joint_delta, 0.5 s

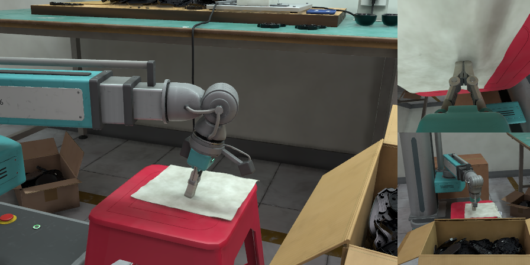R joints 75 39 39 0 -107 14, 181 -485 468, -7 28 -96, -100 -2 7, 0. Torso joints 155. Camera -539 -773 863, 88 33 -33, 36 -93 1

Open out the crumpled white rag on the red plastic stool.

R505500500489497437501
